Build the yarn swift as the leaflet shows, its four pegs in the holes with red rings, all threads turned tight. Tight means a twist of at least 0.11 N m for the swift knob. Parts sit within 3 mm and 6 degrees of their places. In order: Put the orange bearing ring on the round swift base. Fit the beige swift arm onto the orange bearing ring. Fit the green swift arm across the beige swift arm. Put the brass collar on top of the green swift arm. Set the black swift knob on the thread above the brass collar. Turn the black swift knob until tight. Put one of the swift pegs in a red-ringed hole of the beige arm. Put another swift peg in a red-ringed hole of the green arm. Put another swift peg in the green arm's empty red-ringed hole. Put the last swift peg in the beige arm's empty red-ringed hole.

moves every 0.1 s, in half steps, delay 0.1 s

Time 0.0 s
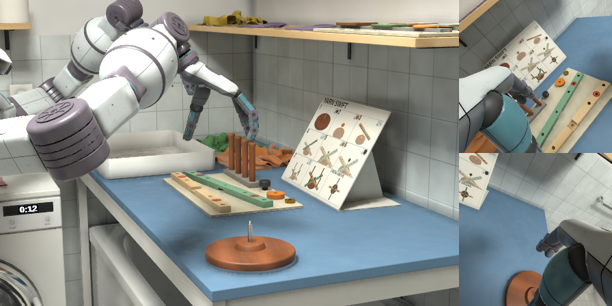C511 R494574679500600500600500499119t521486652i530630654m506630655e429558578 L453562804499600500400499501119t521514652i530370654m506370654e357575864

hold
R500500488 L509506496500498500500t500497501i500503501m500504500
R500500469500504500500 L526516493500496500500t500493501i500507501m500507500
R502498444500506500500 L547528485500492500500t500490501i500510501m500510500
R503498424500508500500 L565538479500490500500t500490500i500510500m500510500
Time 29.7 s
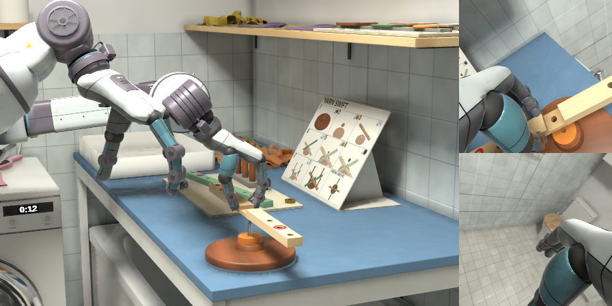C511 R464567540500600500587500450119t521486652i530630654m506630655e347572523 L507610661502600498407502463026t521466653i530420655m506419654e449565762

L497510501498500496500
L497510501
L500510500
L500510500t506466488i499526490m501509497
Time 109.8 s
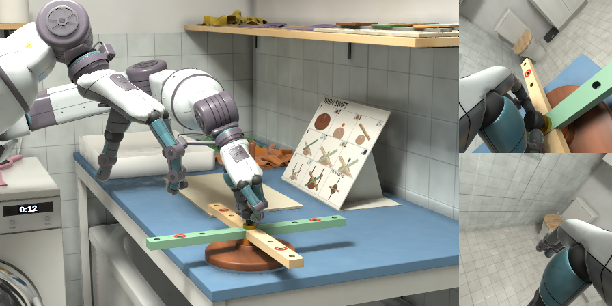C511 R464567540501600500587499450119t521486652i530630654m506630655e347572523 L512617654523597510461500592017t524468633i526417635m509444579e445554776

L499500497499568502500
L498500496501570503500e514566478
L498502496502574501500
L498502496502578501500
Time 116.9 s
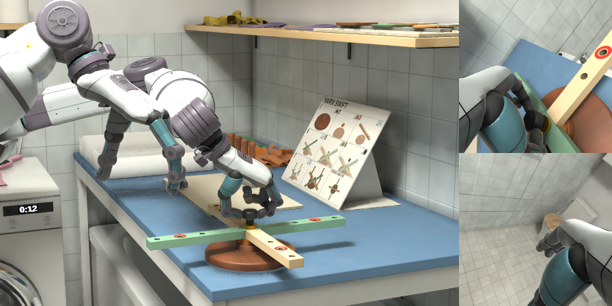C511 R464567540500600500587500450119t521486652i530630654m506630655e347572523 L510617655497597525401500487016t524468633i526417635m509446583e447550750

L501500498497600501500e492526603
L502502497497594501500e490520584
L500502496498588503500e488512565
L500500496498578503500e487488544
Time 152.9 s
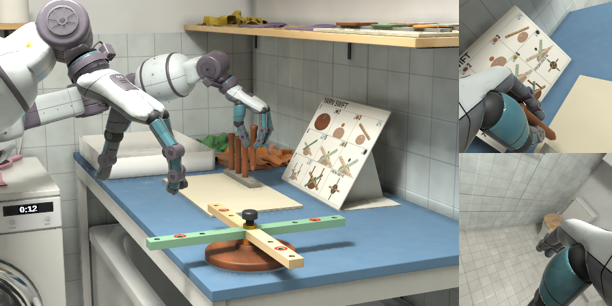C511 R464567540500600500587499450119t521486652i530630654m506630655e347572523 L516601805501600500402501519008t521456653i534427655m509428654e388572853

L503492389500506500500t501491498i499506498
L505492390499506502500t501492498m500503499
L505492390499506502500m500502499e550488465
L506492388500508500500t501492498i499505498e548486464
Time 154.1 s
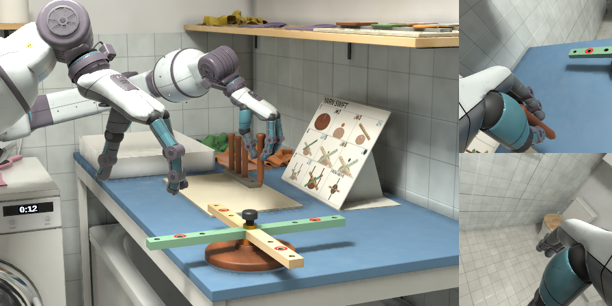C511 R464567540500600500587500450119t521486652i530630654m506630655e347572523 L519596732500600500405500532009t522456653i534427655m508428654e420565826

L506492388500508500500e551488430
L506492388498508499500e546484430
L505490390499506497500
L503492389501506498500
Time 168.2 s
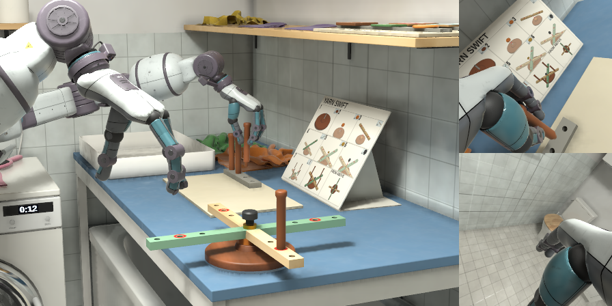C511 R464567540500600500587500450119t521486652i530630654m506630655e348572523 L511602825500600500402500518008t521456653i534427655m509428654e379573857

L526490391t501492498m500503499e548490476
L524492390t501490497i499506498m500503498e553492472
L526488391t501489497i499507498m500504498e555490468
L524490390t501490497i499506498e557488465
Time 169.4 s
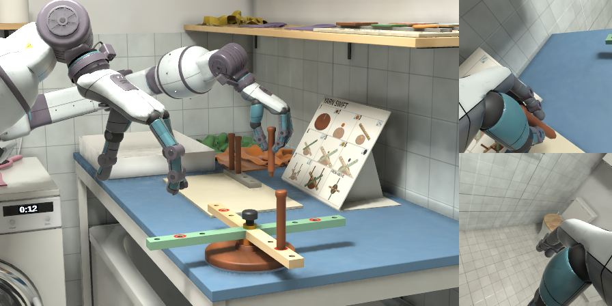C511 R464567540500600500587500450119t521486652i530630654m506630655e348572523 L527595753500600501402500519009t521456653i534427655m509428654e414564832

L526488391t501493498m500502499e557484432
L524492390e558486426
L524490390t500494498i499505498e551482426
L524492390
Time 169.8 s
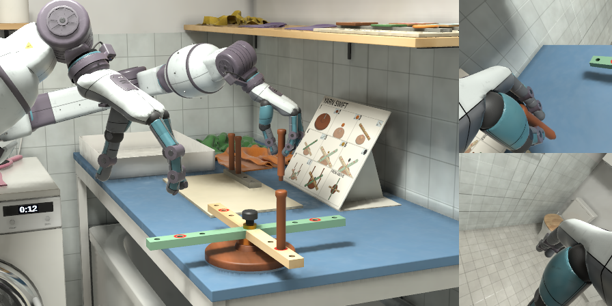C511 R464567540500600500587500450119t521486652i530630654m506630655e348572523 L532593729500600501402500519009t521456653i534427655m509428654e426561818

L526488391i499504498
L523492392t501491498i499505499m500503499e547486414
L524490390e540484409
L524490390t502489497i498507498m500504498e539486407
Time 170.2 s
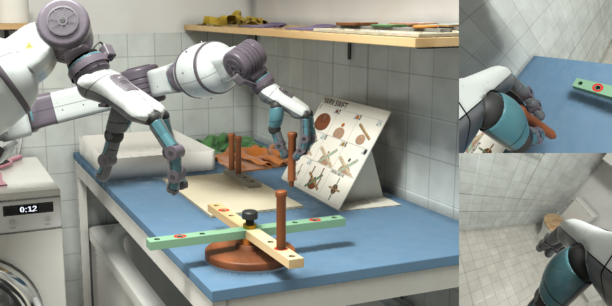C511 R464567540500600500587500450119t521486652i530630654m506630655e348572523 L537591706500600501402499519009t521456653i534427655m509428654e437558800

L524490390e534488404
L524492390e531490401
L525494393t501490497e526490398
L521504402e520494407
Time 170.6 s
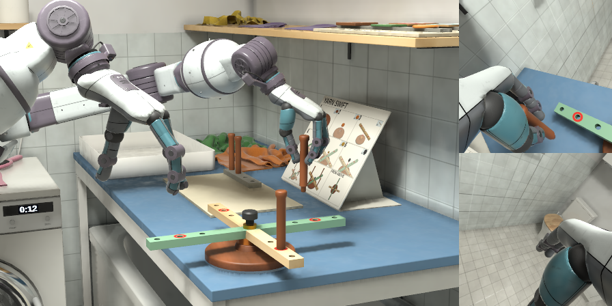C511 R464567540500600500587500450119t521486652i530630654m506630655e347572523 L542589683499600501402499519008t521456653i533427655m509428653e444555779

L518518419t501491497i499506498m499503499
L513528449
L507534481
L501524498
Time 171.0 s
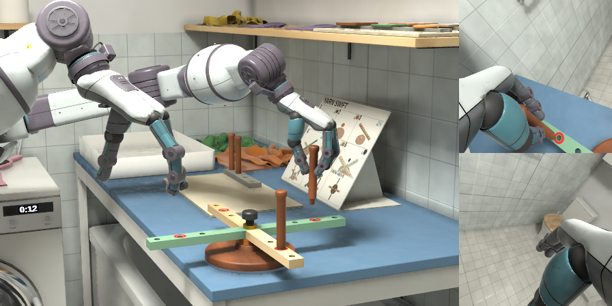C511 R464567540500600500587500450119t521486652i530630654m506630655e347572523 L545593668500600501402499519008t521456653i534427655m508428654e448556762

L499508502498500499500t501494498i499505498m500502499
hold
L500500500t501493498
Lt501491498i499506498m500503499
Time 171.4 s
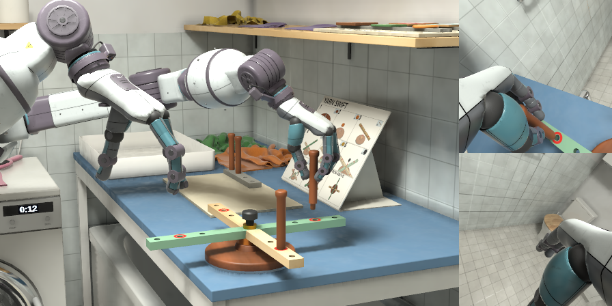C511 R464567540500600500587500450119t521486652i530630654m506630655e347572523 L545595668500600500402500519009t521457653i534427654m508428653e448558762

L500506500t501490497
L499508497i499507498
L499510497
L499510497
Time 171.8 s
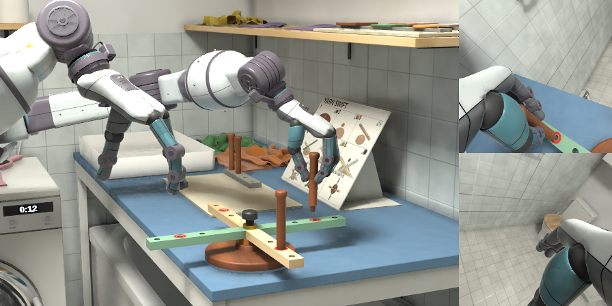C511 R464567540500600500587500450119t521486652i530630654m506630655e347572523 L545596668500600500402500519008t521456652i534427655m508428654e448558762

L499510497
L501510498
L503510499t501492498i498506498
L503510502
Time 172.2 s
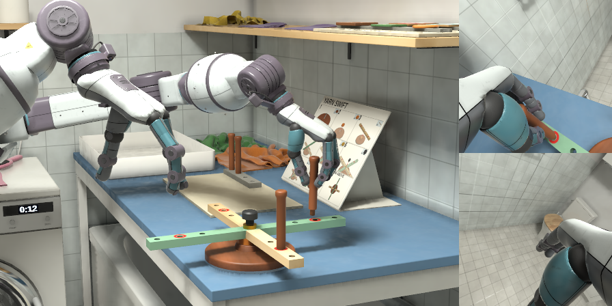C511 R464567540500600500587500450119t521486652i530630654m506630655e347572523 L545598667500600501402500519008t521456652i534427655m508428654e448559762

L503508502
L505508503i499506498
L505510503
L504510500
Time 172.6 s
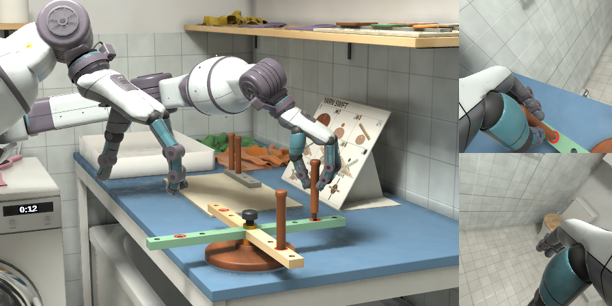C511 R464567540500600500587500450119t521486652i530630654m506630655e347572523 L546600668500600500402500519009t521457653i533427655m508428654e448561762

L502510501
L500510500e500496500
L500512500
L500510500
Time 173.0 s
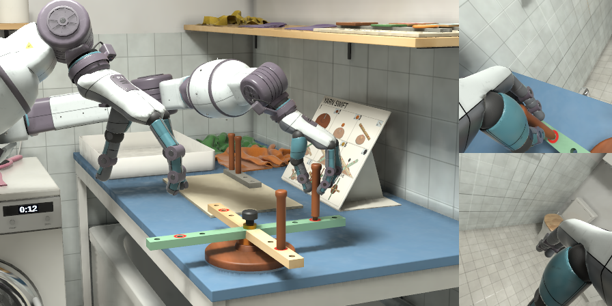C511 R464567540500600500587500450119t521486652i530630654m506630655e347572523 L547602668500600501402500519009t521457653i533427655m508428654e448561762

L498514499
L500510500
hold
hold
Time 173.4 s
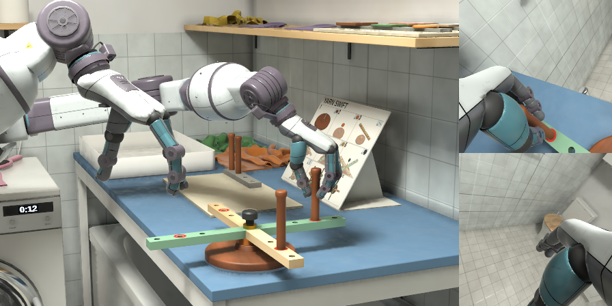C511 R464567540500600500587500450119t521486652i530630654m506630655e347571523 L547605668500600500402500519009t521457653i533427655m508428654e449562762

hold
hold
Lt501494498i499504498m500502499
Lt500498500i500502500m500501500
Lt500501500i500499500m500499500
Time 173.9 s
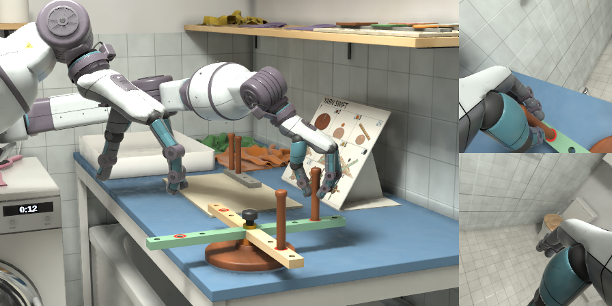C511 R464567540500600500587500450119t521486652i530630654m506630655e347571523 L547605668500600500402500519009t521457653i533427654m508428654e449562763

hold
Lt500501500i500499500m500499500
Li500499500m500499500
Lt500503500i500497500m500496500
Lt500507500i500492500m500492500
Lt501510500i500490500m500489500
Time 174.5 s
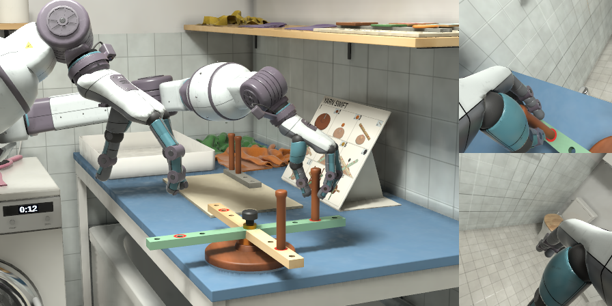C511 R464567540500600500587500450119t521486652i530630654m506630655e347571523 L547605668500600500402500519014t520459653i534424655m508426654e449562763

Lt501511500i500490500m500489501
Lt501508500i500493500m500492501
hold
hold
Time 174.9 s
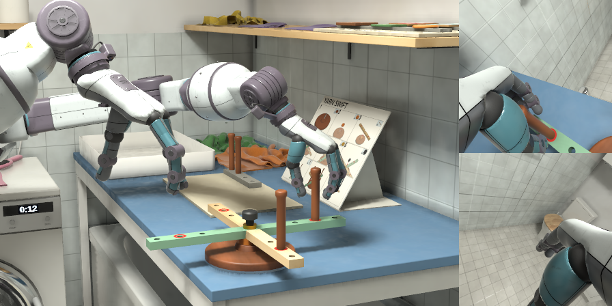C511 R464567540500600500587500450119t521486652i530630654m506630655e347571523 L547605668500600500402500519038t521471653i534412655m509413655e449562763

hold
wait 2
L500482500
L500460500
L500432500
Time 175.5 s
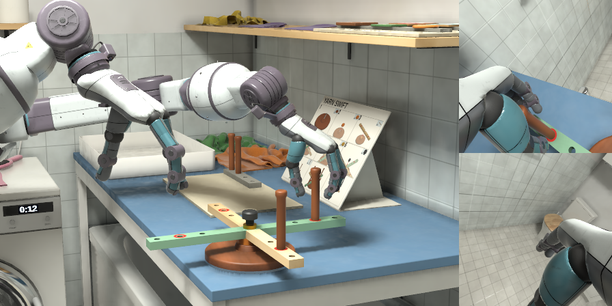C511 R464567540500600500587500450119t521486652i530630654m506630655e347571523 L547604668500600500402500519041t521473653i534411655m509411655e448562762

Re499500502 L497418505e494456491
L491408525e488448511
Re503504499 L487414551
L482446581
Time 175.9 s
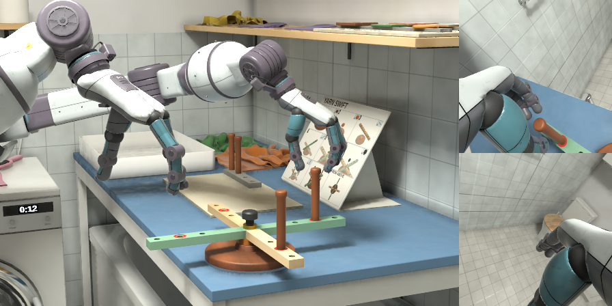C511 R464567540501600500587499450119t521486652i530630654m506630655e347572523 L546587670501600500402500519041t521473653i534411655m509411655e447553762

L477470601
L472502612
L475504612
L474506609
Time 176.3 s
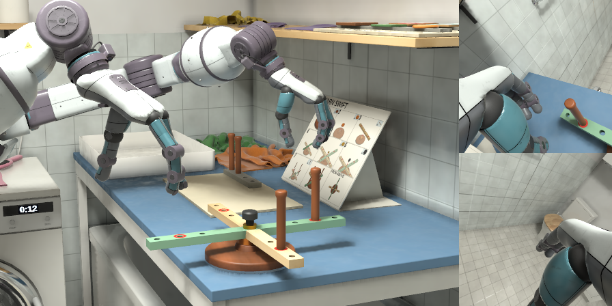C511 R464567540500600500587500450119t521486652i530630654m506630655e347572523 L541580689501600500402501519041t521473653i534411655m509411655e443551780

L474506609e462510594
L474504609
L473504611
L473504611e456512581
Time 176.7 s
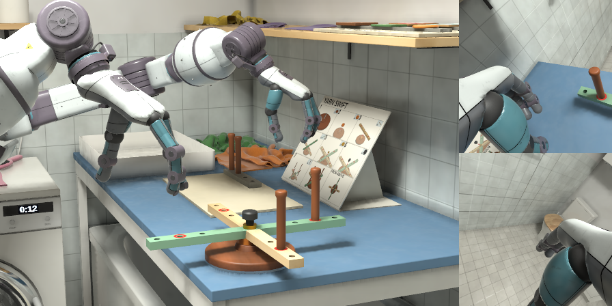C511 R464567540500600500587500450119t521486652i530630654m506630655e348572523 L537581709501600500402501519041t521473653i534411655m509411655e435554801

L473506611e454512577
L474504609e452514574
L474506609e449512570
L474502609
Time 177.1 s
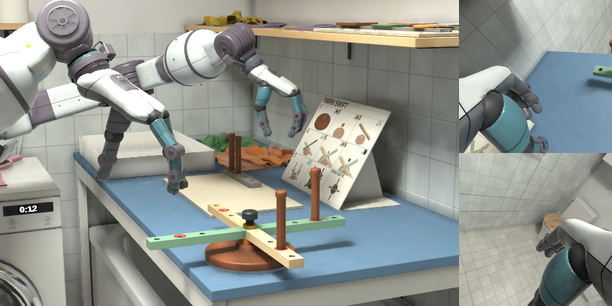C511 R464567540500600500587500450119t521486652i530630654m506630655e347572523 L531581733501600500402501519041t521473653i534411655m509411655e425557818

L474502609
L474504609
L474504609e444512555
L474504609501498503500e441508553
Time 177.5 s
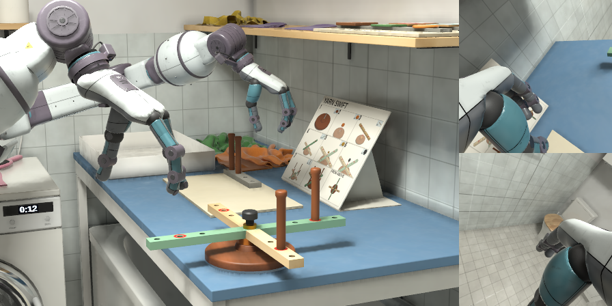C511 R464567540500600500587500450119t521486652i530630654m506630655e347572523 L526582756501600500402501519041t521473653i534411655m509411655e413561833

L474502609e444510548
L473504608e444514545
L473504611e442516544
L473502611e445514539
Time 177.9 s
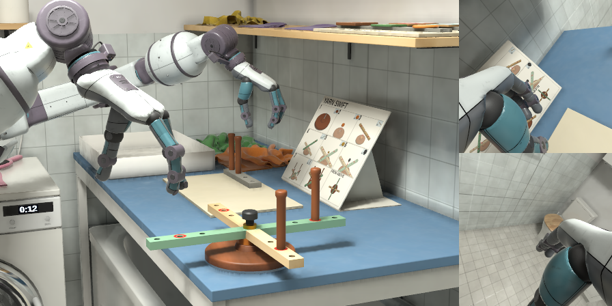C511 R464567540500600500587500450119t521486652i530630654m506630655e347572523 L520583782500600500402500518041t521473653i534411655m509411655e401563843

L474502609e448510534
L474504609e447512533
L474504609e449512529
L474502609e454510525
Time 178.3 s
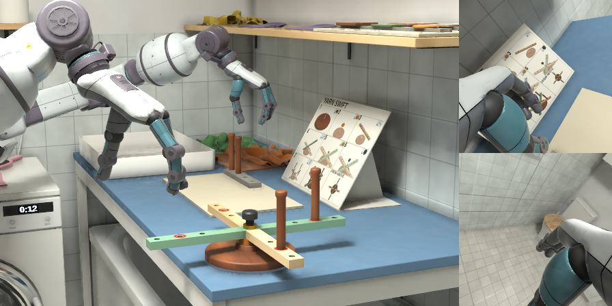C511 R464567540500600500587500450119t521486652i530630654m506630655e347572523 L515583805500600500402500518041t521473653i534411655m509411655e390566851

L474504609e456508522
L474504609e460506520
L475504607e463506517
L476508598e467508515
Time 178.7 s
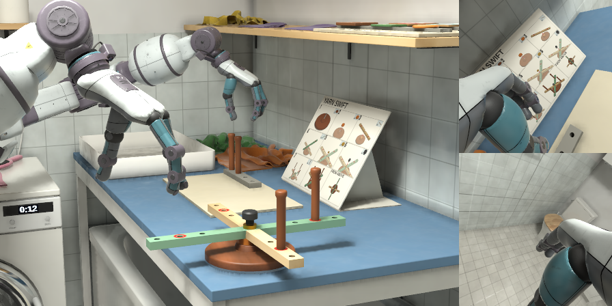C511 R464567540500600500587500450119t521486652i530630654m506630655e347572523 L509584828500600500402500518041t521473653i534411655m509411655e380568856

L479516583e472506511
L487526555
L495530527
L499522509
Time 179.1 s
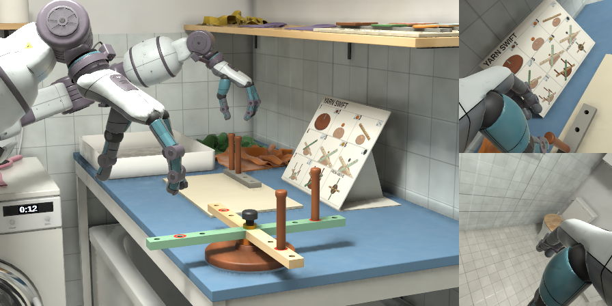C511 R464567540500600500587500450119t521486652i530630654m506630655e347572523 L505587846500600500402500518041t521473653i534411655m509411655e374569859

hold
hold
hold
hold
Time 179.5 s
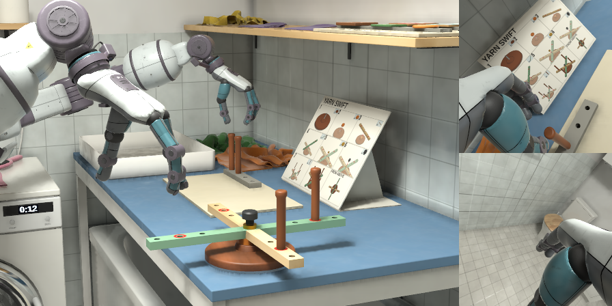C511 R464567540500600500587500450119t521486652i530630654m506630655e347572523 L505590847500600500402500518041t521473653i534411655m509411655e373570859

L500520500
L500542500
L499566502
L499580502
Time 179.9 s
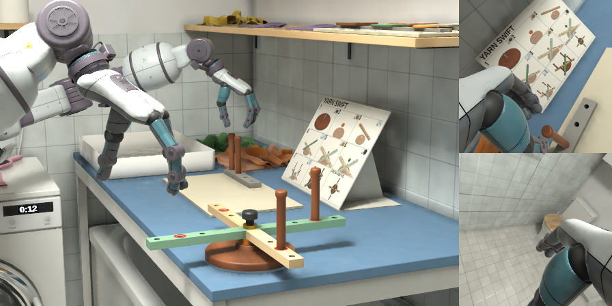C511 R464567540500600500587500450119t521486652i530630654m506630655e347572523 L505594847500600500402500518041t521473653i534411655m509411655e372572860

L499586502
L500580500498502499500
L501560498
L500540500
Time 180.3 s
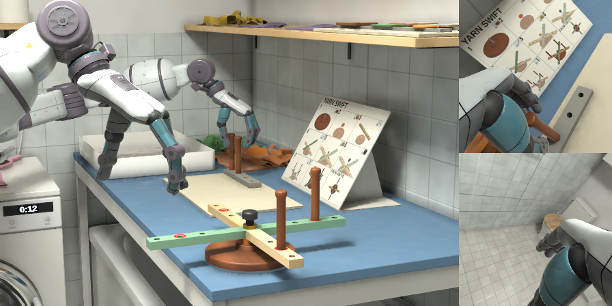C511 R464567540500600500587500450119t521486652i530630654m506630655e347572523 L505611847500600500402500519041t521473653i534411655m509411655e369576861

L500520500
hold
hold
Lt500498500i500502500m501502500
Lt500494500i500506500m501506500
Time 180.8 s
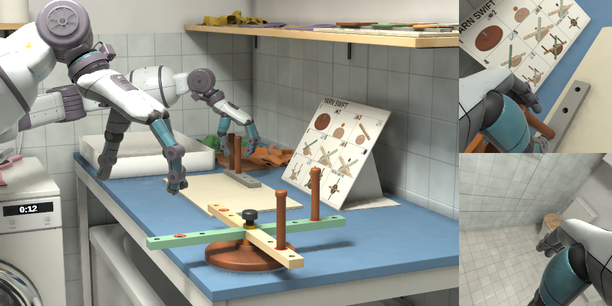C511 R464567540500600500587500450119t521486652i530630654m506630655e347572523 L505616847500600500402500519041t521473653i534411655m509411655e368578861

Lt500491500i500509500m500509500
Lt500489500i500510500m500510500
Lt500490500i500511500m500510500
Lt500492500i500506500m500506500
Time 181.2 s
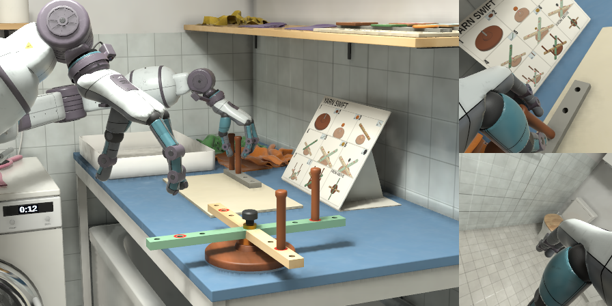C511 R464567540500600500587500450119t521486652i530630654m506630655e347572523 L505616847500600500402500519027t522466653i534418655m509419655e368578861

Lt500497500i500505499m500505499
Lt500501500m500501500
Lt501493497i499506498m499505498
Lt502483494i498508497m499508496
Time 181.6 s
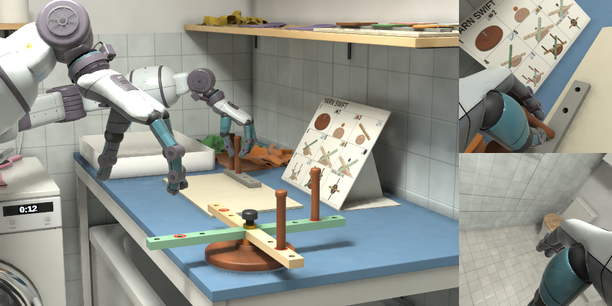C511 R464567540500600500587500450119t521486652i530630654m506630655e347572523 L505616847500600500402500519012t522459653i534427655m509427655e368577861

Lt502480493i498509497m499509496
Li498510497
Lt502481494i498511497
hold
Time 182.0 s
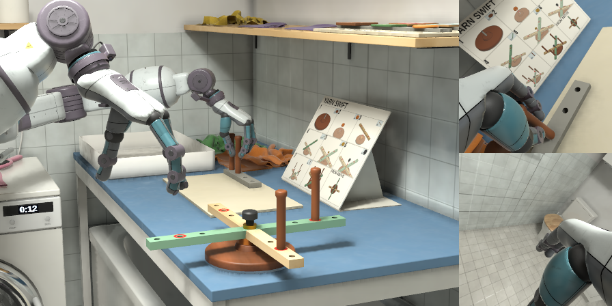C511 R464567540500600500587500450119t521486652i530630654m506630655e347572523 L505616847500600500402500519007t522456652i534427654m508429654e368578861

Lt501483494
L500498500t501486495i498509496m500506497
L500482500t501488496i498508497m500505498e500488500
L499462497t501489496m500504498
L496440483
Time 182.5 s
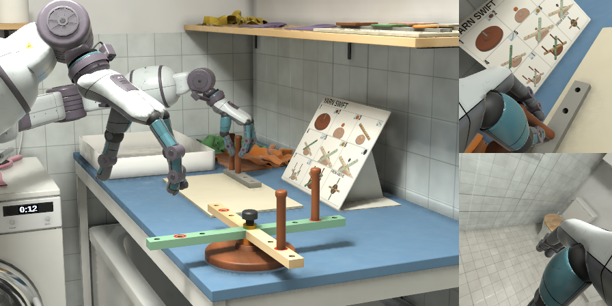C511 R464567540500600500587500450119t521486652i530630654m506630655e347572523 L505615847500600500402500519008t522456652i533427654m508429654e368577861

L493432462t501488496
L490444433t501486496i499509497m500505498
L486464409502502501500t501485495
L485482396
